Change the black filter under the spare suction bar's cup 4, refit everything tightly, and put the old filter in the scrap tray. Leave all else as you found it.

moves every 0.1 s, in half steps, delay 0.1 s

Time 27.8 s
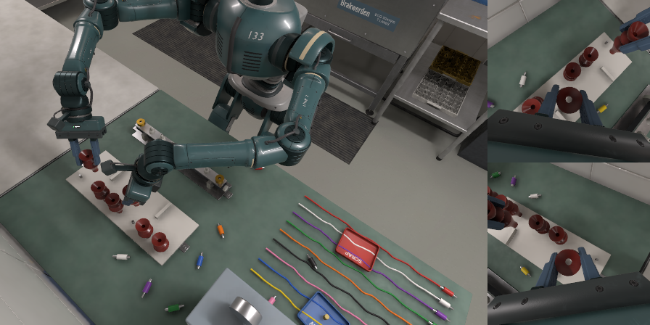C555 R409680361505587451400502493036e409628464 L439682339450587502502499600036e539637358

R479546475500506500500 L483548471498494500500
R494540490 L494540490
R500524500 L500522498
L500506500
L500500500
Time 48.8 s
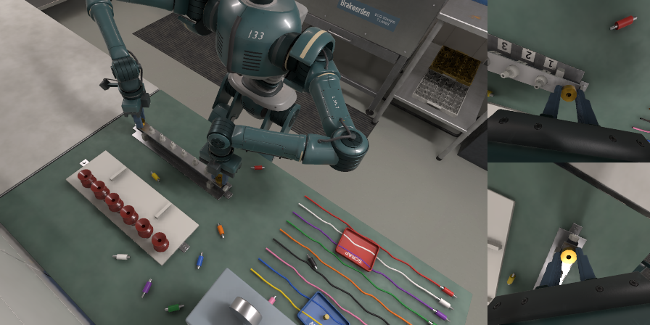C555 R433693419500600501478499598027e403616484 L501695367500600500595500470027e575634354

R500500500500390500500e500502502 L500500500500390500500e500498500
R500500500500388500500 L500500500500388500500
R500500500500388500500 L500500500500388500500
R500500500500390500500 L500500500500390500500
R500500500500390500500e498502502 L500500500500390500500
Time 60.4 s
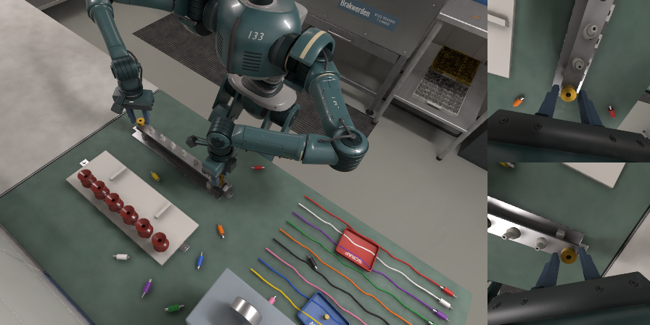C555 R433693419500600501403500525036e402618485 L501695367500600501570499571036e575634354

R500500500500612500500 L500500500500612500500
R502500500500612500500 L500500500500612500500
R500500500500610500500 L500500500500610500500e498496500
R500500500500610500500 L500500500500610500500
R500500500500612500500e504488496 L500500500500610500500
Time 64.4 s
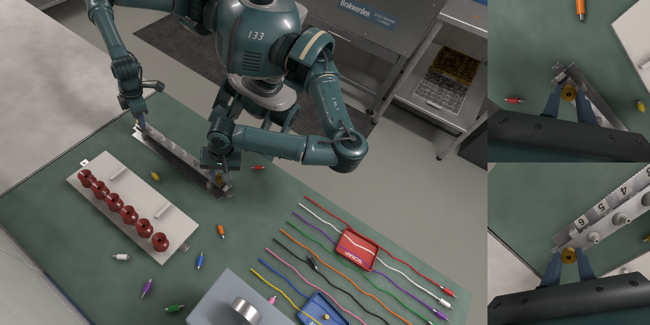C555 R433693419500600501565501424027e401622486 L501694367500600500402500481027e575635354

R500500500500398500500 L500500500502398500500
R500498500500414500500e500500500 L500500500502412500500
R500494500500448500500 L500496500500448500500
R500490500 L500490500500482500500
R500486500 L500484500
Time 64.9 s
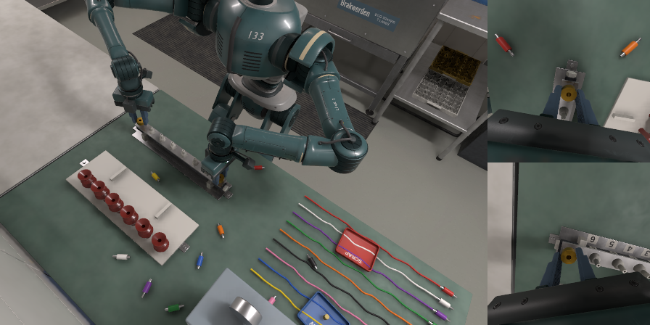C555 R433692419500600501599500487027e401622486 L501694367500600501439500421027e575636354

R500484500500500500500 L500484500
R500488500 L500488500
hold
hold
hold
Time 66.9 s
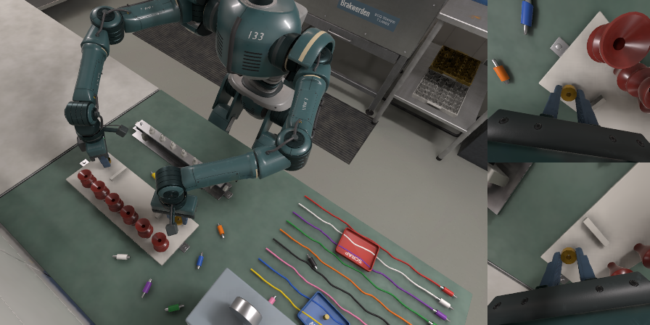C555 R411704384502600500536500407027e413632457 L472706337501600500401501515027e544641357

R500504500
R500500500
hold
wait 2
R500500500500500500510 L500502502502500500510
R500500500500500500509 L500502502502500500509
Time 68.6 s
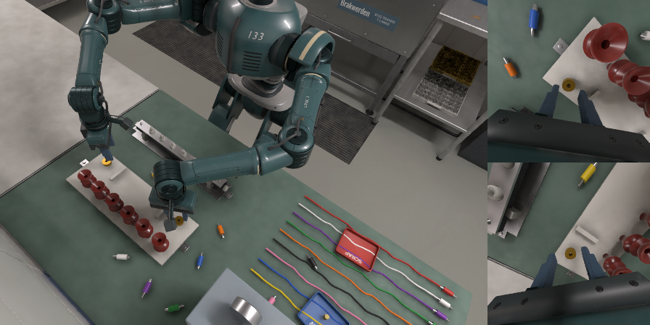C555 R422688386501600500507500400046e412621460 L472698337501600501401500515036e545637356

R597484514500544500500
R599490515500542500500
R599494515500542498500
R599494513502542498500
R595498514502540498500
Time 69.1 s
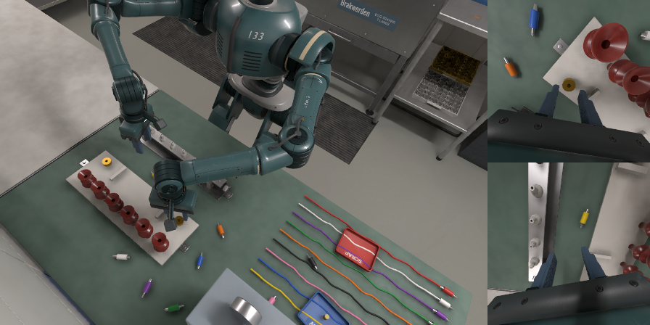C555 R448685390500600500468500405046e417614456 L472698337501600501401501515036e545637356

R587502512500538500500
R569506511500534500500e527482477
R548512508500528500500e521490481
R528512505500518498500
hold
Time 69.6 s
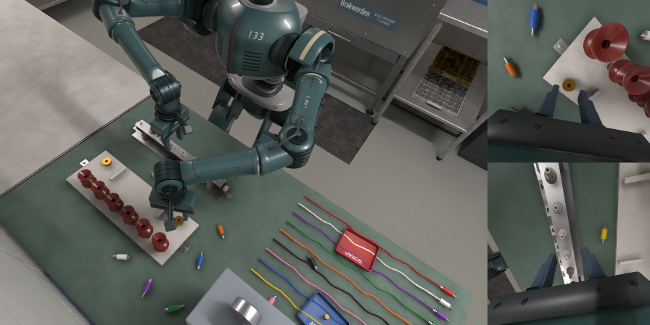C555 R467686393499600501440500420046e423612450 L473698337501600501401501515036e545637356

R502502500
R500500500500500500500
hold
hold
R500514500
R500526500
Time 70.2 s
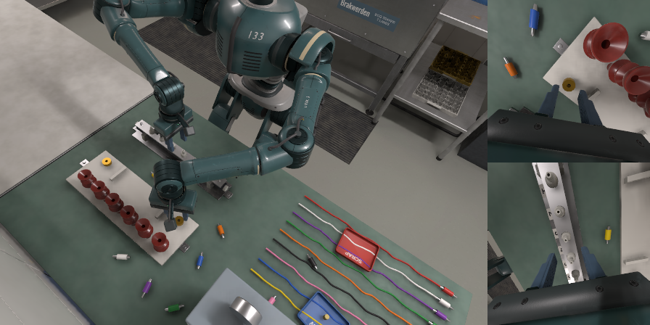C555 R468687393500600501439501421046e423612450 L472698337501600501401501515036e545637356

R500534500
R500536500
R500534500
R500528500
R500516500
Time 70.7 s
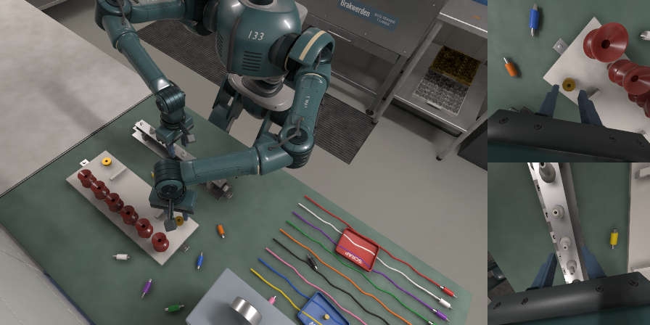C555 R468696393500600501439501421046e423617448 L473698337501600501401501515036e545637356

hold
hold
R500500500500500500460
R500500500500500500460
R500500500500500500460
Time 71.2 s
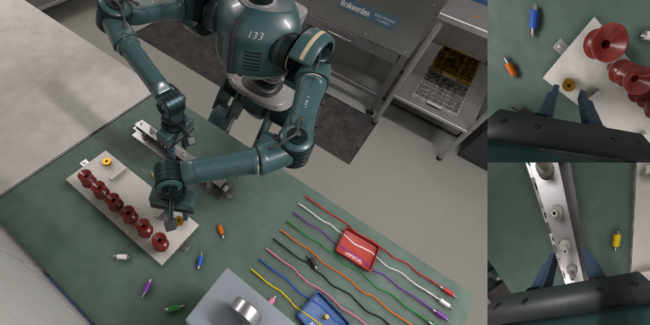C555 R468697393500600501439501421036e423618448 L473698337501600501401501515036e545637356

hold
hold
hold
R500490500
R500478500
R500470498
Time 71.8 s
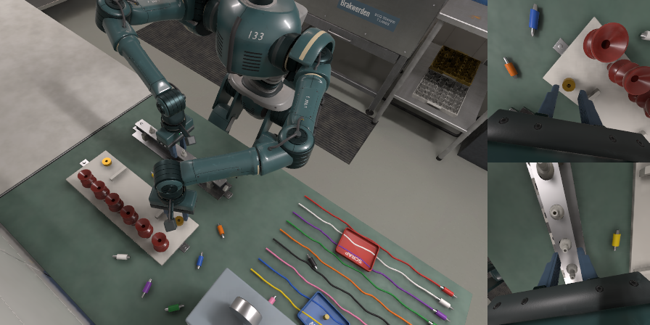C555 R468695393500600501439501421031e423616448 L472698337501600501401501515036e545637356

R500466500 L500498500498502502496
R498460502 L498482502496506504500
R494458510 L496464510494512506500
R483464529 L493450528490520510500
R472474549 L488446551487528515500
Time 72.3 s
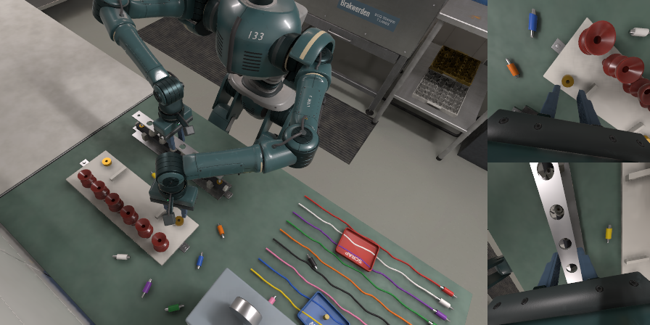C555 R466686396500600501439501421031e420611453 L472691339495600497403496524032e549634355

R463486570e461478562 L483454571485532515500
R456496582 L482468587483532515500
R452500586 L482482593483530513500
R452502586 L482490595484528511500
R452504586 L481496597484528511500
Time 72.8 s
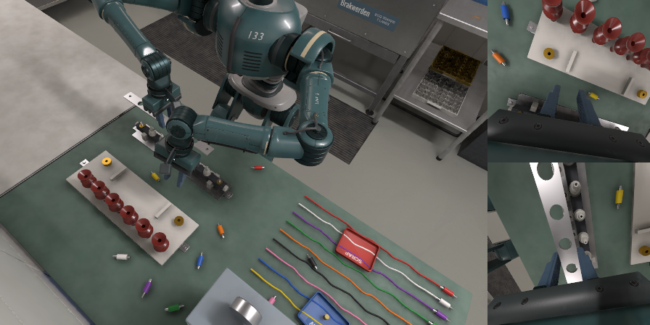C555 R454684417500600500439500421031e408608473 L467683362480597485415490552032e553630354

R454506586 L481498597482526511500
R454508584e475508597 L481500597480526509500
R454514584e481514599 L481502597480526507500
R459526574e484524589 L482506589480524507500
R469536560 L486510577482524507500
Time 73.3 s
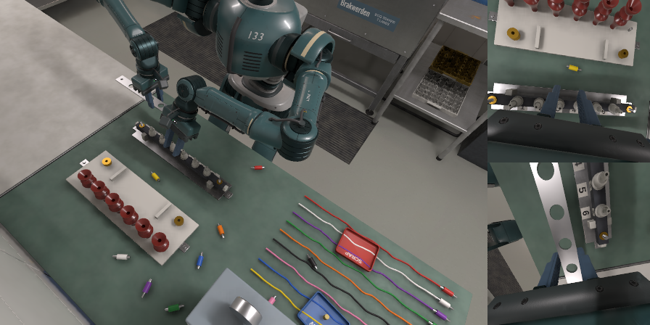C555 R441688439500600500439500421031e402613500 L462683388467591474431495572032e542629357

R482538535 L489516555486520507500
R491534514 L494520532488514505500
R498520504 L497514514
R500506500
L500502500500500500500
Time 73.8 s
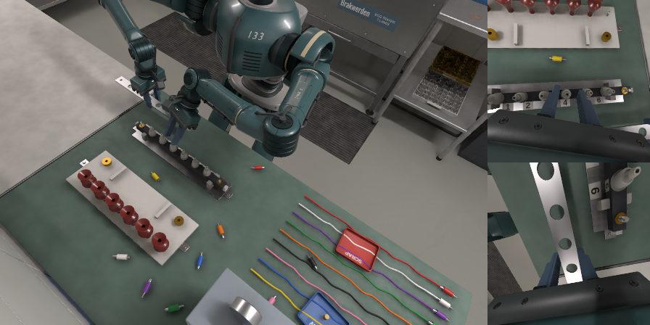C555 R439695444499600501439500421031e401617505 L461687397460587470439500580032e536630360

hold
L500502500
L500512500
L500524500
L500532500
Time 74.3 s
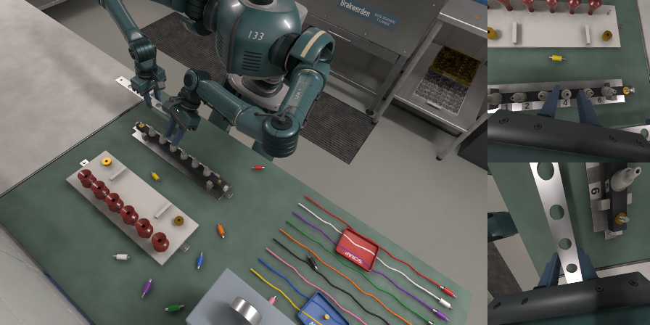C555 R439695444499600501439500421031e401617504 L461690397460587470440500580032e535632360

L500534500
L500532500502502498500
L500526500e500508500
L502514500500500500500e500502500
Le500502500
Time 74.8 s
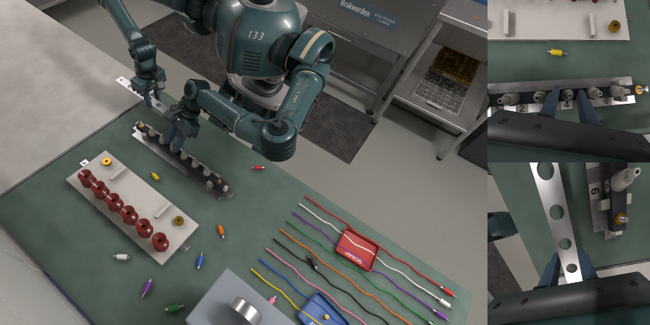C555 R439695444499600501439500421031e401617504 L461697397461587471440500580032e535635360

hold
L500500500500500500468
hold
hold
hold
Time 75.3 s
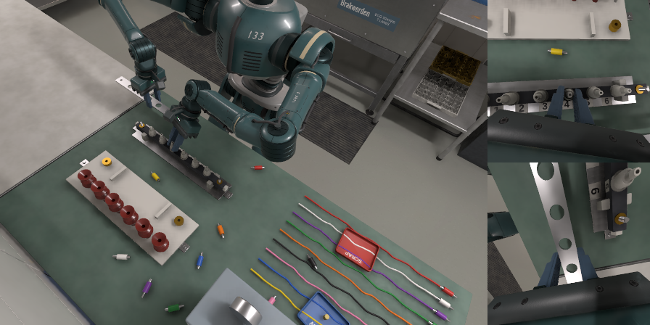C555 R439695444499600501439500421031e401617504 L461697397461587471440500580018e535636360

hold
hold
L500488500
L498474500
L496466494
L491468482
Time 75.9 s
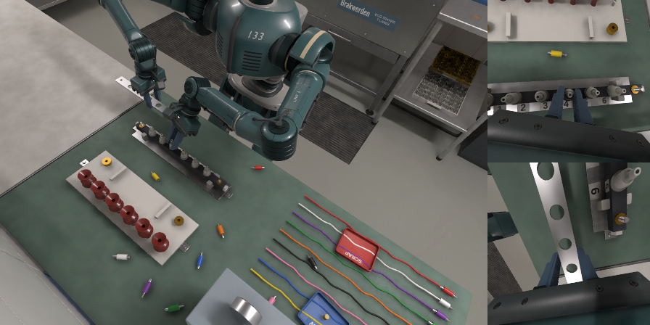C555 R439695444499600501439500421031e401617504 L461692397461587471440500580017e535633360

L478476459
L465488440e512488495
L456500424e510498496
L450510414e502506500
L450520412e496512500
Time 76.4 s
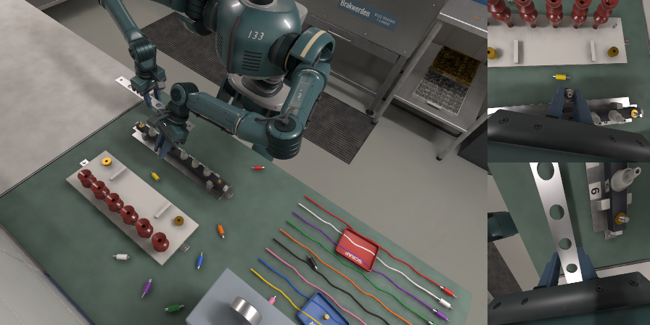C555 R439695444499600501439500421031e401617504 L451690380461588471440500580017e538632359

L452528414e488516505
L456536424
L463544436
L476546457
L487544481
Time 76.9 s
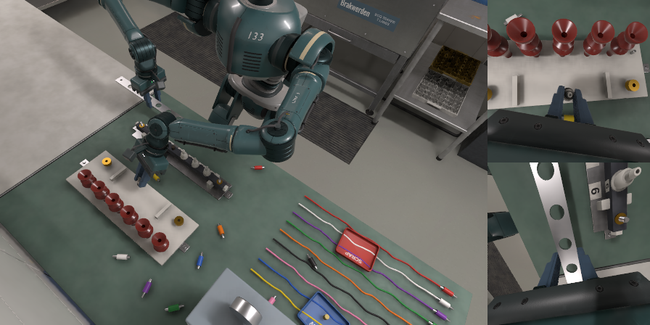C555 R439695444499600501439500421031e401617505 L440700361461587471440500580017e534638360

L496534494
L500524500500498500500
L500512502
hold
L500502500
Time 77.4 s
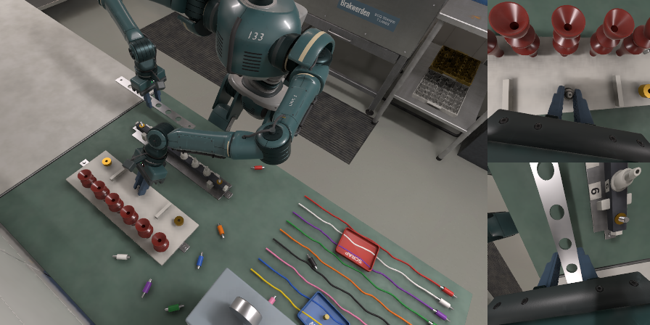C555 R439695444499600501439500421031e401617505 L439705360461587471439500580017e533641361

hold
L500502500500500500515
hold
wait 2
L500496500
L500482500
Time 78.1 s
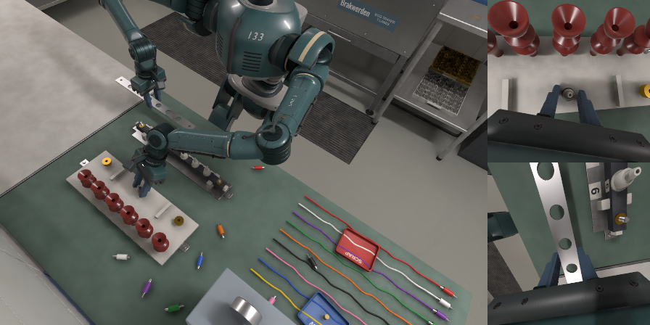C555 R439695444499600501439500421031e401617505 L439706360461587471439500580032e533641361

L500464500500500500496
L502450504
L507446512
L517450531
L530458553
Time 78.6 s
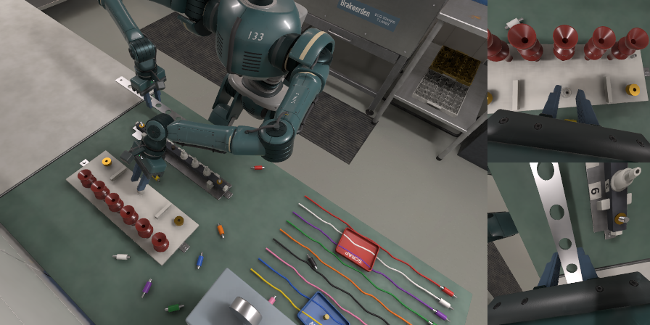C555 R439695444499600501439500421031e401617505 L440695362461587471439500580028e535635360

L541470570e516476493
L546478578500500500500e512480495
L548486584e506486498
L548490584e500492500
L544494578500500500500e494494502
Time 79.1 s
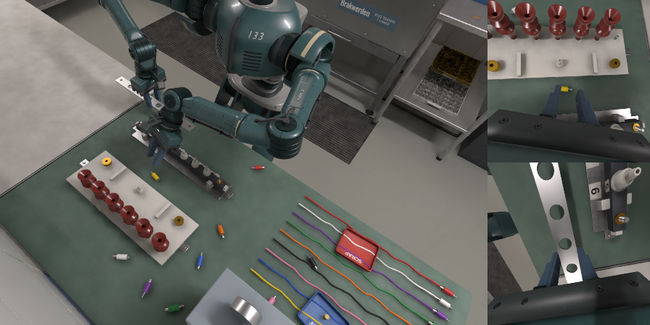C555 R439695444499600501439500421031e401617504 L452688382461587470439500580028e538630359

L539500570e486496507
L530508553
L520514533
L509510516
L502504506
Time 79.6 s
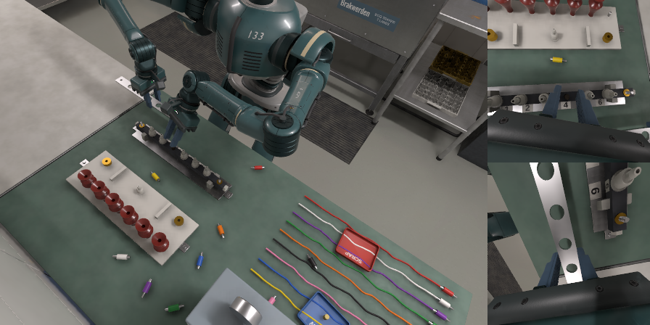C555 R439695444499600501439500421031e401617504 L461689397460587470439500580028e535631360

hold
hold
L500518500
L500534500
L500540500
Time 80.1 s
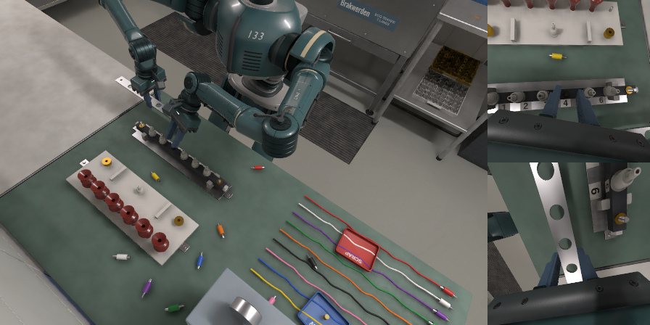C555 R439695444499600501439500421031e401617504 L461692397461587471440500580028e535633360

L500536500502500498500
L500522500
L500508500500502500500
hold
L500498500500500500472
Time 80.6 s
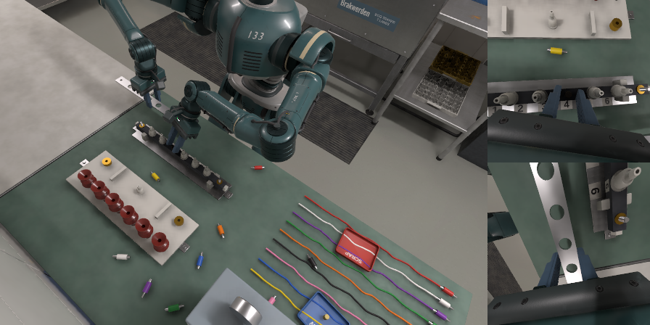C555 R439695444499600501439500421031e401617504 L461698397461587471440499580028e535636360

hold
hold
hold
L500500500
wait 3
L500490500
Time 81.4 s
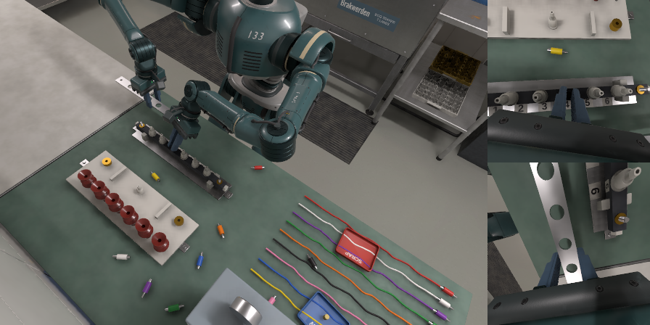C555 R439695444499600501439500421031e401617504 L461697397461588471440500580010e535636360

L500478500
L500466498
L498462492
L493466470
L487472447e528476489
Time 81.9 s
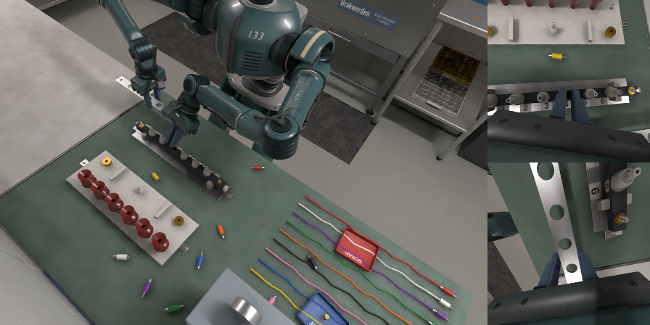C555 R439695444499600501439500421031e401617504 L460690394461587471440500580010e537632359

L484484425
L480496411
L478506407
L480514407
L480522407
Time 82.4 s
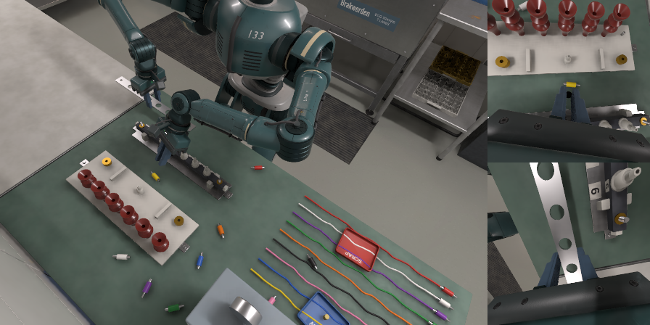C555 R439695444499600501439500421031e401617504 L454689371461588472440499580010e545631356

L480528411
L482540423
L487548441e494522502
L492546464e494518502
L495538484
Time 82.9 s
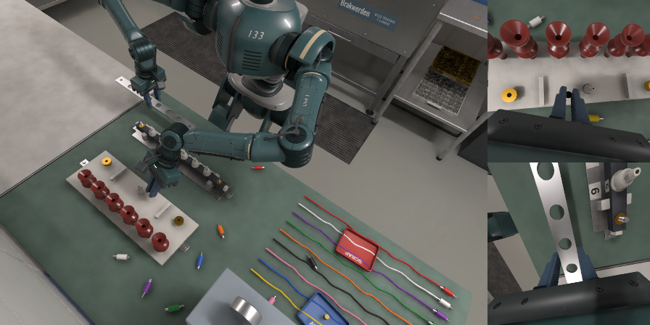C555 R439695444499600501439500421031e401617504 L450700353461588471440499580010e545637356

L500530496
L500520500
L500512500
hold
L500502502500498500500
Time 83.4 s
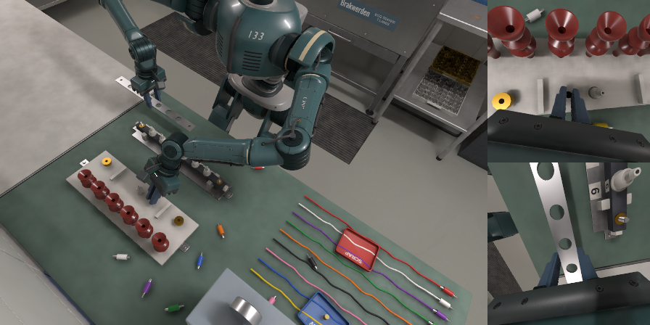C555 R439695444499600501439500421031e401617504 L450704352461587471440499580010e544639357

hold
hold
L500502500500500500518
hold
hold
